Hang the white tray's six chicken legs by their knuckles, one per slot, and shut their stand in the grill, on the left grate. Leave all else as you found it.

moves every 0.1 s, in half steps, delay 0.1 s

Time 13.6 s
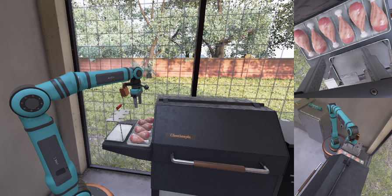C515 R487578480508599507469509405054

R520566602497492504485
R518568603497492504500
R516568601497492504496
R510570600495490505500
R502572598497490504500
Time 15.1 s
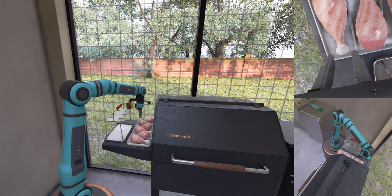C515 R488619525501600499484500401031

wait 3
R500496496
hold
hold
R500506498
R500516498
R500528498500498500500
R500536498
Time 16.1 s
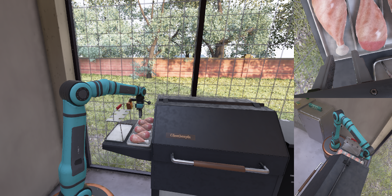C515 R488620525501600499484500401031

R500540498
R500540498
R498534498
R498526498
R500514498
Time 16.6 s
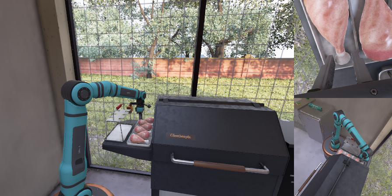C515 R488629525501600499485499401031

hold
hold
R498498498500500500491
hold
hold
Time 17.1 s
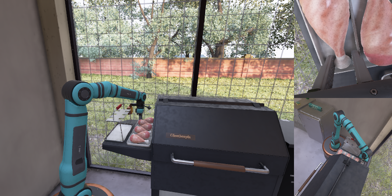C515 R488631525501600499485499401026

hold
hold
hold
R500484498502500500496
R500466498502500500508
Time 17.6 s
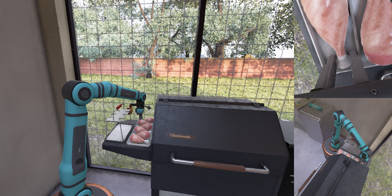C515 R488631525501600499485499401025

R500436498
R502412500502500502500
R506394503505502505500
R513384505507502507508
R514382502509502509500
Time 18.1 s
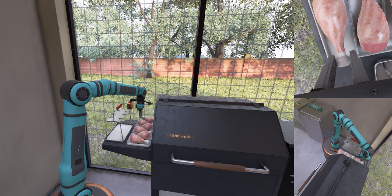C515 R489618526500600501484501401026

R512386499509502509500
R505408493507502507500
R499434490505502505500
R499464490
hold
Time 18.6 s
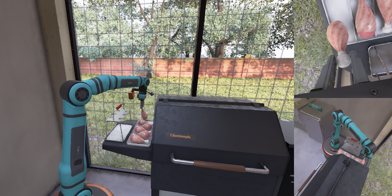C515 R491597526493600506483505402025

hold
R498496498
R498496498
hold
hold
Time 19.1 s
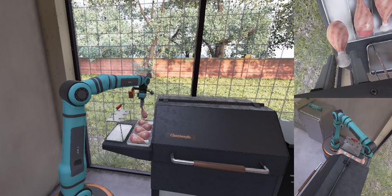C515 R491595525493600507482505402025

R492478485
R486462465500500502500
R473452429498500502500
R466460397497500504500
R453480381494498503500
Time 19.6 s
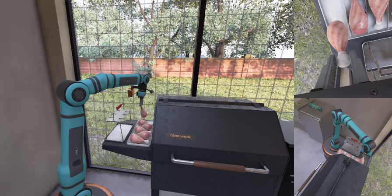C515 R488590518492599506482505402025

R446502384492498503500
R443516408493498505500
R446520434495498507500
R453516459499498506500
R465510474500498504500
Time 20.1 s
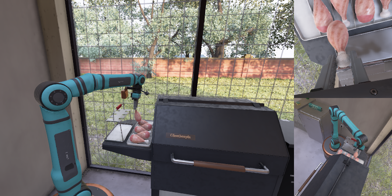C515 R478591499489599502483500401025

R478504486
R489500493
hold
hold
hold
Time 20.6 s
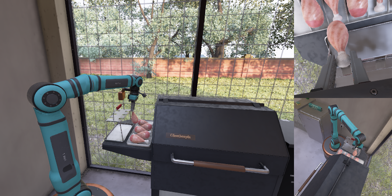C515 R473593496487599502484500401025

hold
hold
R496496498499500506500
R492496499499500512500
R490498501500500520500
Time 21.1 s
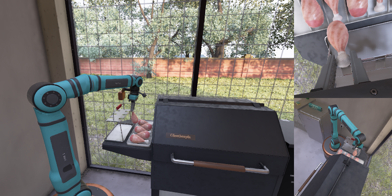C515 R473592496485599502484499401025

R488498499501500526500
R486498500499500528500
R484496500499500528500
R474496501499498522500
R466496502
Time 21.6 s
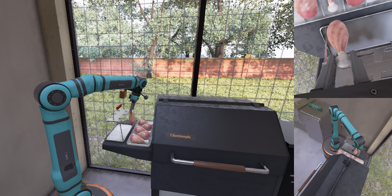C515 R470593496467594502484497401025

R458496503501500506500
R454498503
R464504502
R478510501
hold
